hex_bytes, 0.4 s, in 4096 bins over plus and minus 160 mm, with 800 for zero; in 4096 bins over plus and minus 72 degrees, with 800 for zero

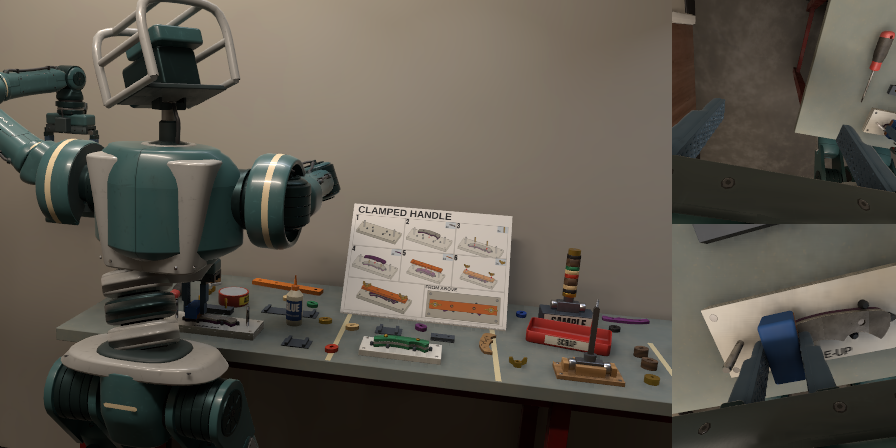R -306 538 1503, 0 100 1, 98 0 -17, 30. L -660 233 1696, 0 100 0, 98 0 -21, 110. Base. Camera 1388, 1 21 98, 100 -5 0

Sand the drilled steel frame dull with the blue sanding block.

7D6C8680F8187F97FFCF2800800800800800800000800800800
